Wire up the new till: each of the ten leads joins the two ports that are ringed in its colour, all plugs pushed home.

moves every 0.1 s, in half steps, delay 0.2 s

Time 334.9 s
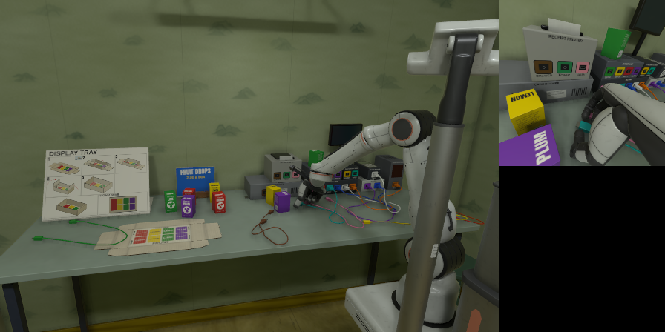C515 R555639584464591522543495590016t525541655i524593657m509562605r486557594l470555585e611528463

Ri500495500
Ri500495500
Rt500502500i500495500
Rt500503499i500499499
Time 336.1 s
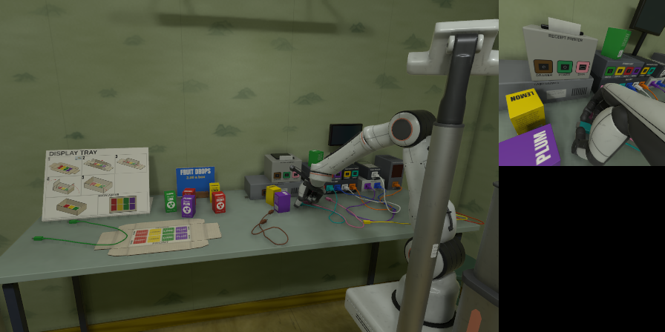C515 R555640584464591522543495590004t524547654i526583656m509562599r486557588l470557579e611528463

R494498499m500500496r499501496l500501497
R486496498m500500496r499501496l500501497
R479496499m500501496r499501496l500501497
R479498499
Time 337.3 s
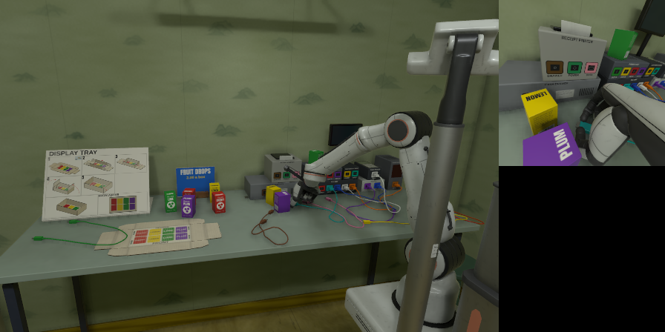C515 R549640584464591522543495590005t525547655i526583657m509564589r486560580l469560572e608529465

R505504496t500498500
R512504493t500497500i500502500
R523504490t500497500i500502500
R526502488t499494501i499507500m500499503r500499502l500499502
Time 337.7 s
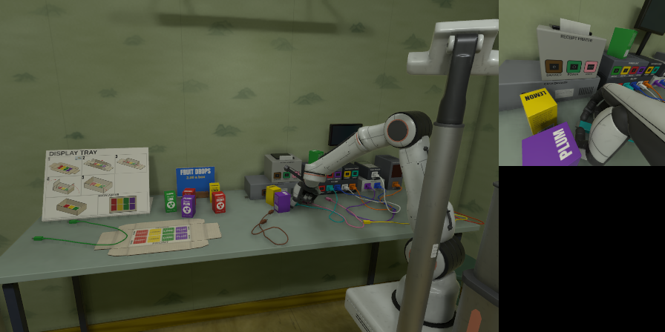C515 R550640584464591522544495590008t525545654i526584657m509564589r486560580l469560572e608529465

R524502489t498494501m500499508r500496504l500500504
R514504492m500498512r500498508l500498505
R506506495t498496501m500498510r500499506l501497508
Rt497496501m499500508r500500505l501498505
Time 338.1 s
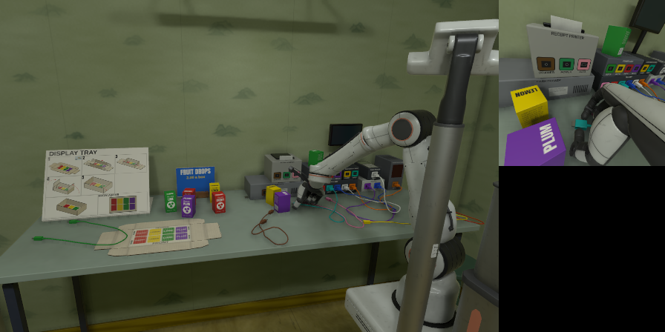C515 R554641582464591522544495590014t526541654i525591657m509562594r486557583l468559575e610528463

Rr500500503
Rt496496502r500500503l501500502
Rm500500502r500500503
R503504498t495495503i499501500r500500503l500500502
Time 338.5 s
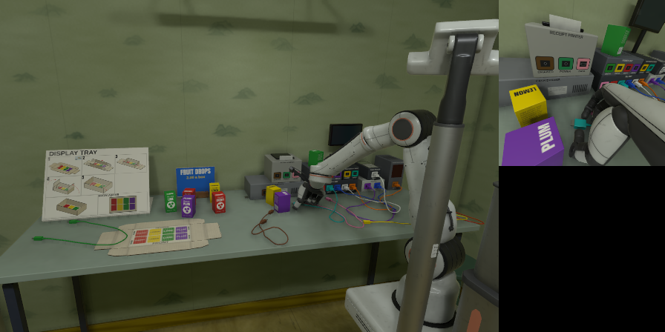C515 R554641582464591522544496590015t526540653i525592657m509562604r486557589l469557581e611527462

R506500498i500501500r500500503l500499502
R509498498t495494503
R513498498l501499501
R513500498t496496501
R510504497
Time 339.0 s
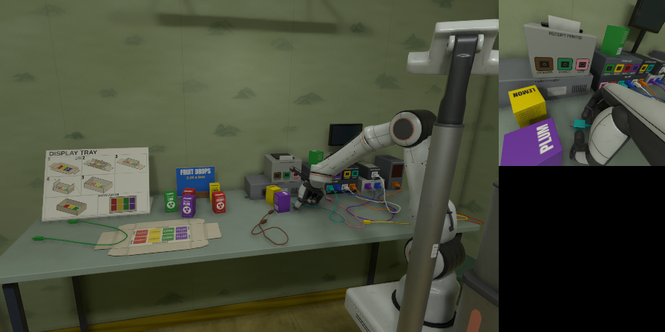C515 R555640582464591522544496590018t524538655i524593657m509561605r486557593l469556584e611527462

R506506498t498499500
R503508498
R502510499t498500501
Rt498501501i499501500
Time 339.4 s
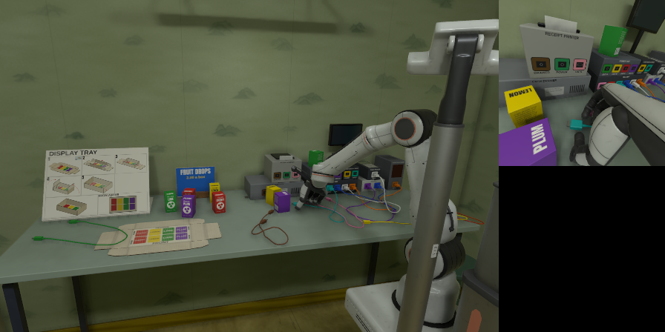C515 R556640582464591522544496590020t523536655i525593657m509561605r486557594l470556584e612527461

Rt498501501i499500500
Rt498501501
Rt498502501
R503508500t500504501i501497500
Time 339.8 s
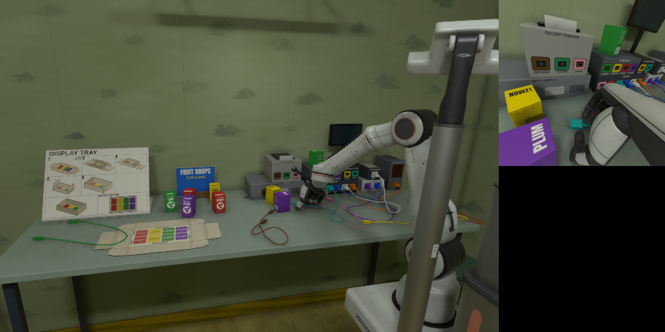C515 R556640582464591522544496590020t523536655i524593657m509561605r486557594l470556584e612527462

Rt501506500i501495500
Ri501495500
Ri500495500
Rt499502501i500495500
Rt499502501i500495500
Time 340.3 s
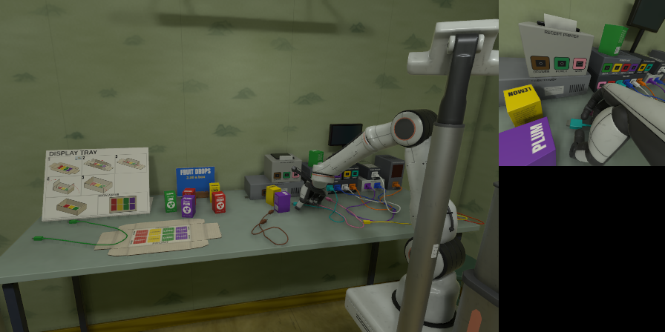C515 R557641582464591522544496590013t525541654i525589657m509561605r486557594l470556584e612527462

Rt499503501i500494500
Rt499504500i501494499
Rt499504500i501494499
Rt500503499i501495498
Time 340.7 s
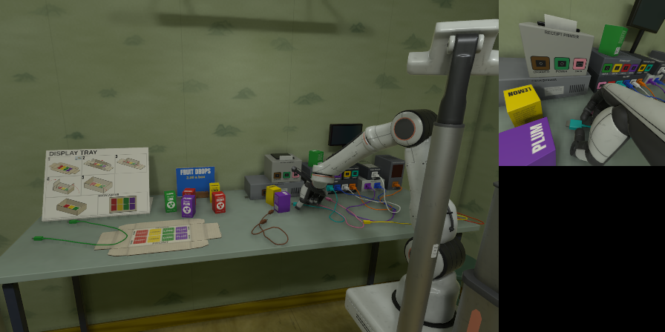C515 R557640582464591522544495590007t525544654i525584657m509561605r486557594l470556584e612527462

Rt500513495i502487493m500500496r500500497l500500497
Rt501522490i504479487r500500496l501500496
Rt502525488i505477485m500500495r500500496l501501496
Rt502526488i505476485m500500495r500500496l501501496
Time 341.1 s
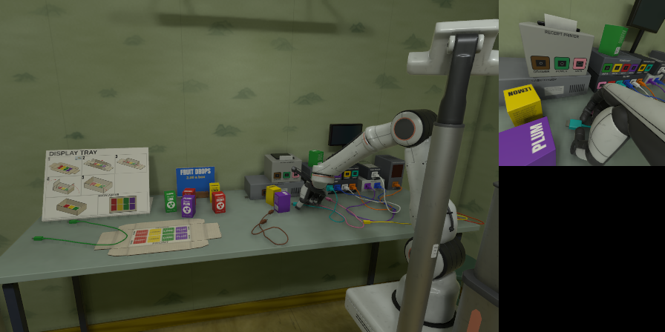C515 R557641582464591522544495590005t526545654i526581656m509561603r486557592l470556583e612527462

Ri505476485r500500496l501501496
Rm500500496r500501496
Rm500500496r500501496l500501497
hold
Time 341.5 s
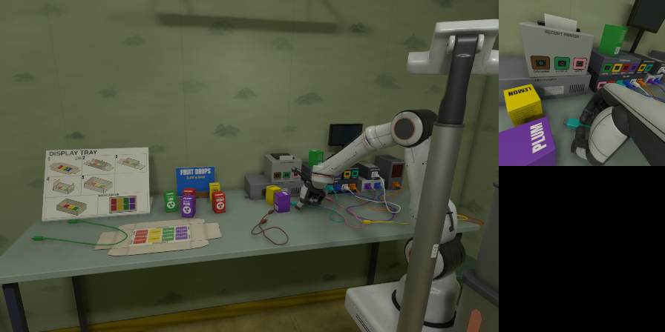C515 R557641582464591522544496590003t526547654i526580657m509562597r486557587l470557578e612527462

Rt502525487m500500496r499501496l500501497
Rm500501496l500501497
hold
Rt502519491i504481489r500501499
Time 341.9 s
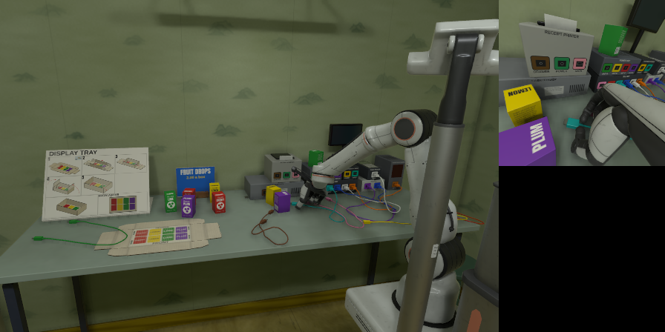C515 R557641582464591522544496590003t525547654i526580657m509562593r486558582l470558574e612527462

R502504499t500507498i501493497m500500501r500500501l500500501
R500502500502498499500t500499500i500501500m500499502
Rt500498500
Rt500497500i500503500
Rt500496500i500503500
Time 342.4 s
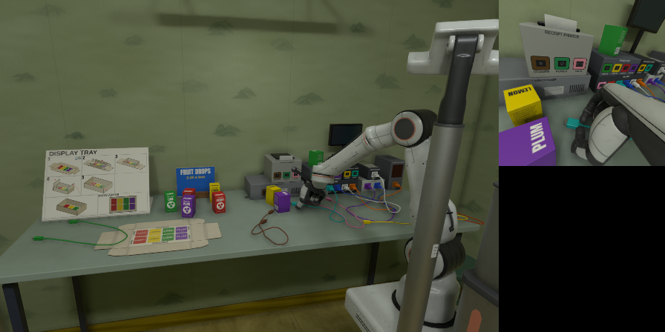C515 R557641582464591522544495590003t526547654i526580657m509562591r486558582l469559574e612527462

R499500498500498500500t499493501i499507500m500500502r500500502l501499502
R497500500500492500500t498490503i498509500m500500507r500498504l500499502
R494500499500484500500t498491503i499509500m500500509r500497505l501497505
R493502500500480500500t498492502i500504500m500500509r500500507l501497505
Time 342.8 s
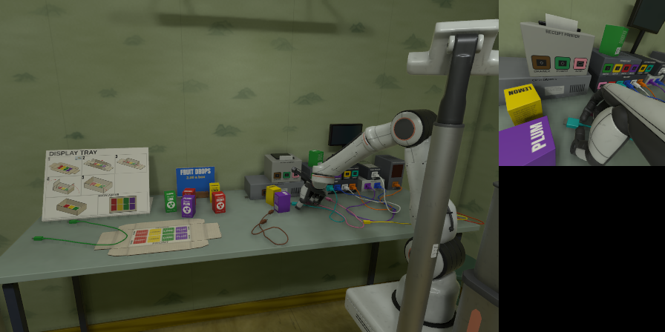C515 R557641582464591522543495590007t526544653i526584657m509562593r486558583l469558575e612527462

R493504500500482500500t498494502m500500506l501498505
R496506498t497494502r500501505
R498508497500496500500m500501502l501500503
Rr500500502
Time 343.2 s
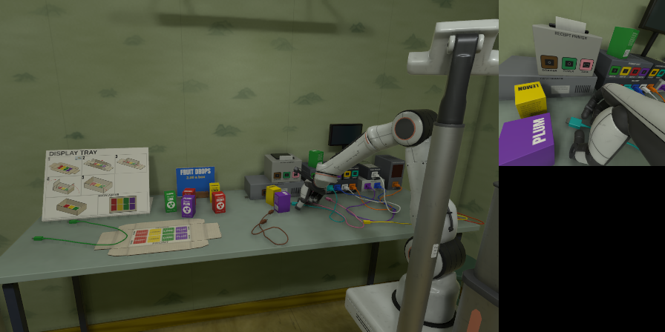C515 R555641582462591517531495595016t525539653i525592657m509561603r486557590l470555581e613527462

Rl500500502
Rt498498503r500500501
Rt499501502i500496499l500501501
Rt500508499i501491496m500500496r500501497l501501498
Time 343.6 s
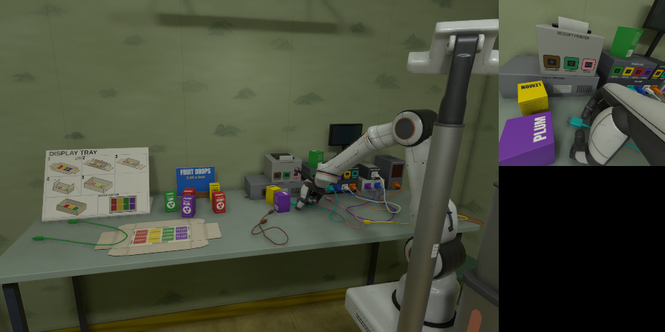C515 R555641582461591516529496595016t525540653i525592657m509562605r486557593l470555584e613527463

Rt501516496i503483492m500499495r500500496l501501496
Rt502524491i504478488r500500496
Rt502520492m500500495r500500496l501501496
Rt502521492i504480491r500500496l501501497
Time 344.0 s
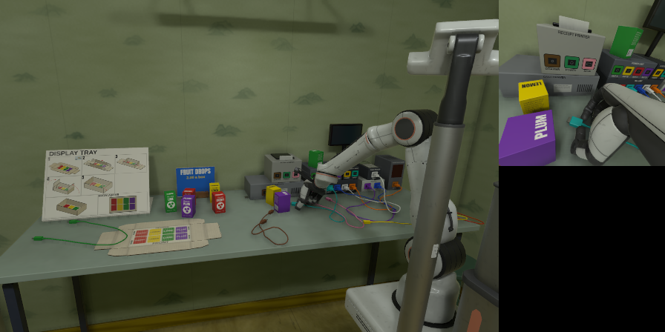C515 R555641582461591516529496595004t526547651i526584653m509562601r486557591l470556581e613527463

Rt501521491i504479489m500500496r500500496l501501497
Rt501522490i504477488m500500496r500501496l500501497
Ri501476487m500500496r500501496l500501497
Rm500500496r499501496l500501497
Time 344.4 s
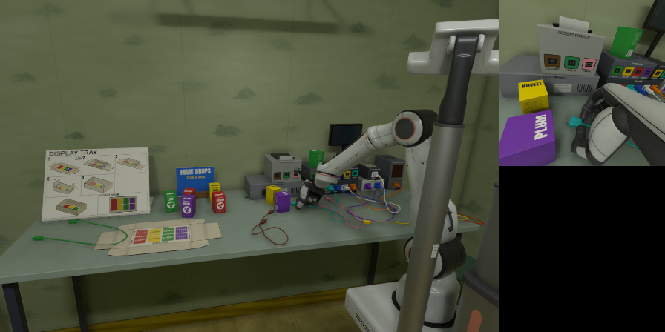C515 R555641582461591516529496595003t526549652i530584655m509562596r486557586l471557577e613527463

Rt502522490m500501496r499501496l500501497
hold
R503500500
R508482497500502500500i502476485m500501499r500502499l500501499
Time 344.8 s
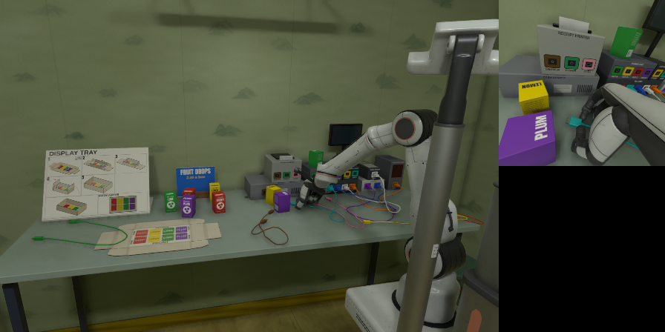C515 R554641582461591516529496595003t526549653i528584656m509562592r486558582l470558574e613527463

R515458493499506498500
R529432483499512498500
R544420472496516498500t503520490i503479487m500501499r499502499
R553418464494518499500t504523488i504477485
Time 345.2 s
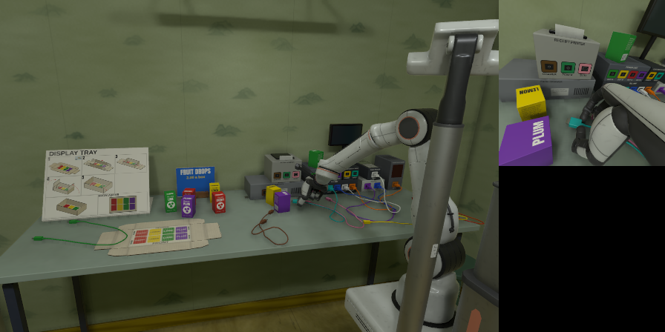C515 R557635581462591517533496594003t525549653i527583656m509564590r486560580l469560572e614526460

R555420463493520498500i504478486
R558422464493522498500t504526487i505475485
R556420465492520496500
R552416466494520495500
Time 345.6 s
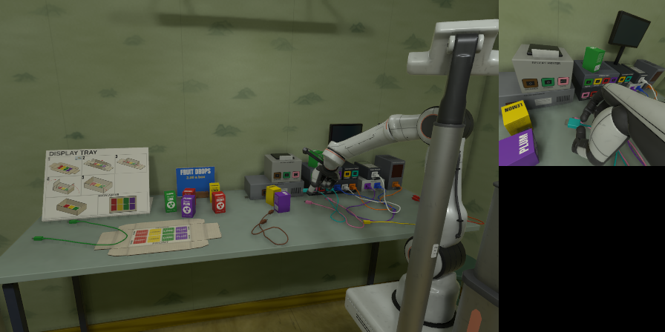C515 R568618574466592519546498589003t524549654i526583656m509564589r485561579l469560572e621523446

R544414469494520495500
R541412469494518495500
R540408470494518495500
R540408470494518492500
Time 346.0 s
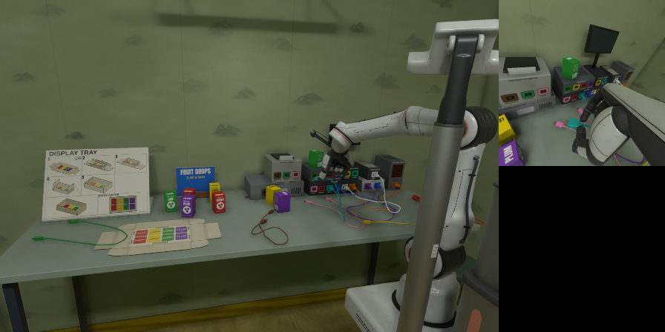C515 R579600567471593521559500581003t524549655i525582657m509564589r485561579l469560572e627523434

R538410471494518492500
R540410470494518495500
R540410470494518495500
R539410473495520494500
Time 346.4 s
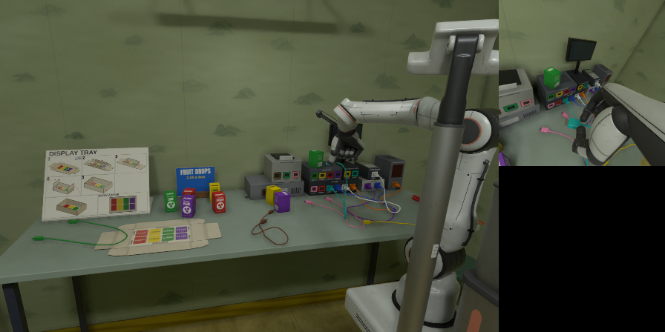C515 R588581561478595521570500572003t524549655i525582657m509564589r485561579l469560572e630523428

R540410477496520495500
R545410486500518500500
R550412497505516504500
R555412503511514504500
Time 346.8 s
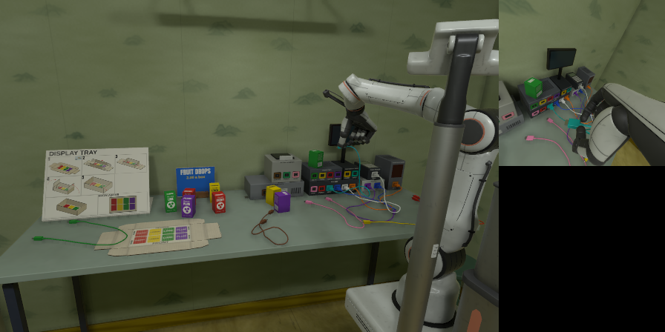C515 R596564556483596522578500562003t524549655i525582657m509564589r485561579l469560572e631523427

R556412508512514506500
R556414508512516506500
R554416509512516506500
R554416509515516506500
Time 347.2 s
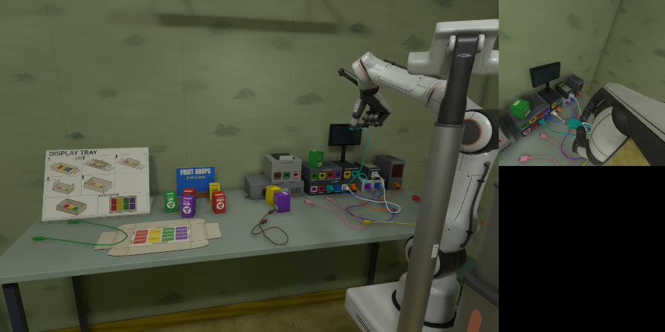C515 R608542557481593531586500552003t524549655i525582657m509564589r485561579l469560572e630523426

R557422509512516506500
R562456513507518502500
R566498520501522502500
R559542525496522498500
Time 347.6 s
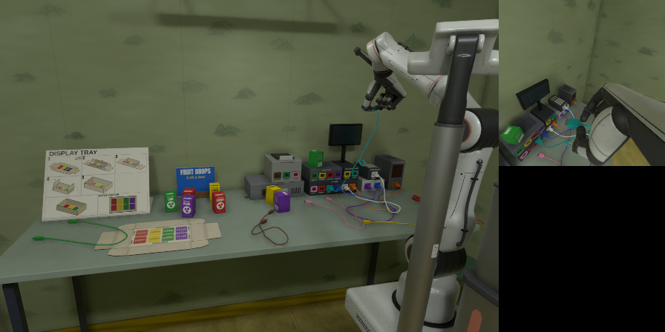C515 R620525559481589541591500541003t524549655i525582657m509564589r485561579l469560572e628523428

R551570524491518494500
R543588523488516494500
R539594521488516494500
R528594517492512496500
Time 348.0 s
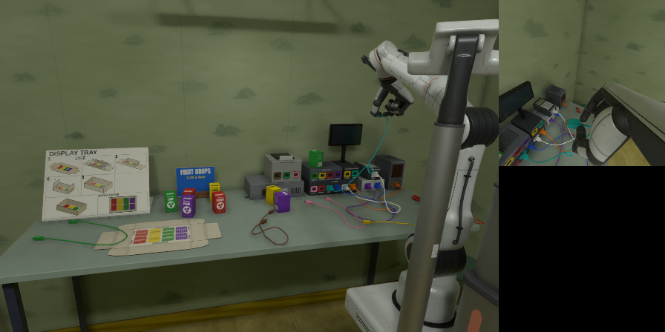C515 R632533564487591540596501529003t524549655i525582657m509564589r485561579l469560572e626523432

R520598513495510496500t506526486
R514600512496508498500
R510600513496506498500
R509596521
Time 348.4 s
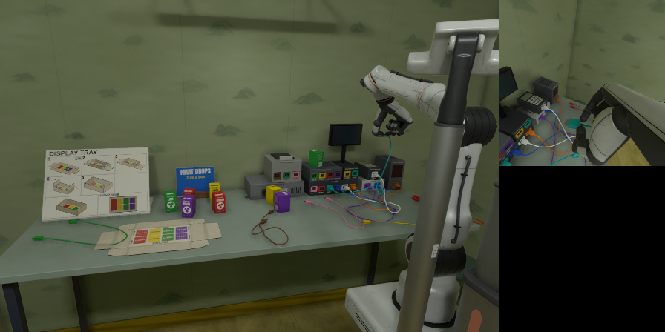C515 R639554568493593535598500520003t524549655i525582657m509564589r485561579l469560572e626523434

R507590532500504500500
R504584548503504500500
R499576561506502501500
R498572567507502502500
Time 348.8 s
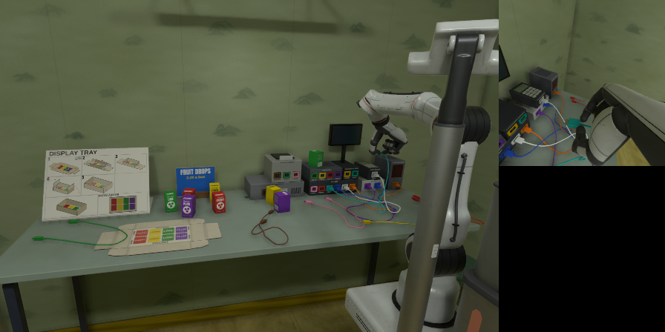C515 R641578574494594534599500516003t525549655i525582657m509564589r485561579l469560572e625522438

R499572568508502501500
R499572568508502501500
R499570568508500501500
R500566566508500501500
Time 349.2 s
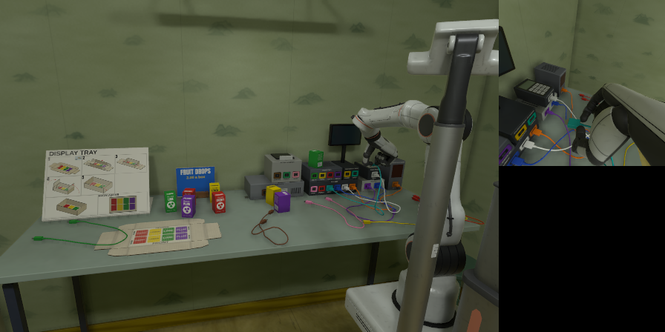C515 R640594588494592538599500515003t525549655i525582657m509564589r485561579l469560572e624524451

R497562562
R496552554506502501500
R495542546
R494530535
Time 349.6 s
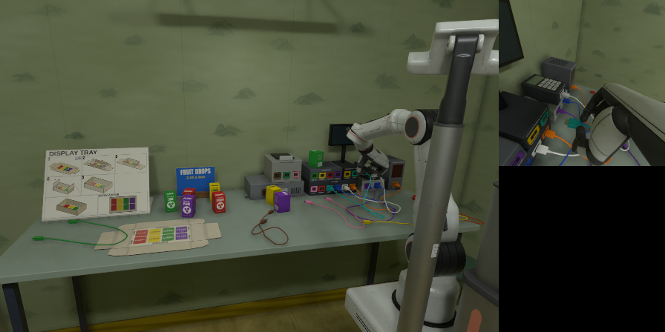C515 R640608601493591540599501514003t525549655i525582657m509564589r485561579l469560572e623527465

R495520526
R497508515
R499498508t505522488i504479487
R500498503t505518491i504483490m500501498r500501497l500501498
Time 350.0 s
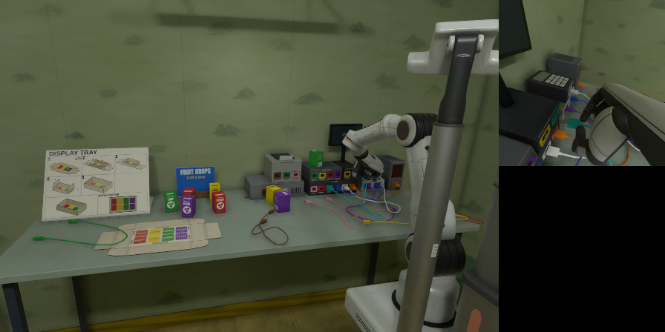C515 R639616609494591542599501514003t525549655i525582657m509564589r485561579l469560572e621531474

R500498503t504514493i502487492m500501497
Rt502512495i499487493m500500499r500501499l500500499
Rm500499501l501499501
hold
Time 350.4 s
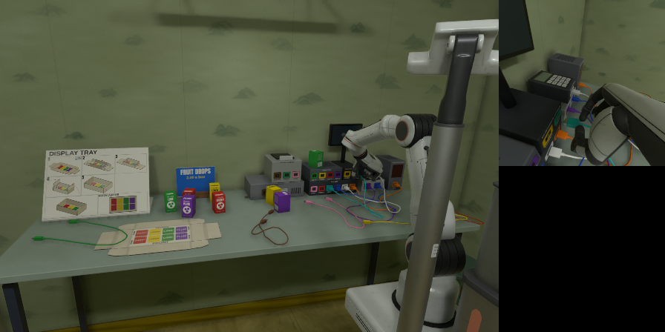C515 R638616611494590542599501514004t527549655i527583657m509565586r486562577l468561570e621531476

hold
Rt498509496i501493497m500500501r500499501
Rt498510496i501491497l501499501
Rt496497503i499503504m499498518r500495515l502495514
